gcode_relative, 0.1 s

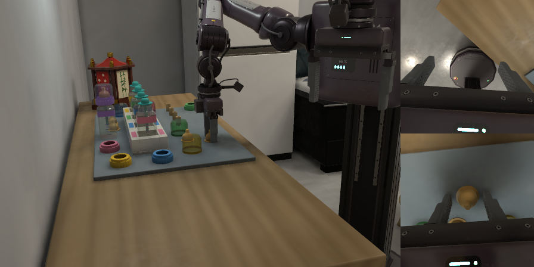R 308 -356 28, 0 0 -100, 60 80 0, 54. L 501 104 230, 0 0 -100, 0 -100 0, 110. Base. Camera 1180 332 384, -73 -61 -30, -63 77 -3

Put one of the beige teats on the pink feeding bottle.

T1 G91 G1 X0.0 Y0.0 Z0.0 A0.0 B0.0 C0.0 S27.8
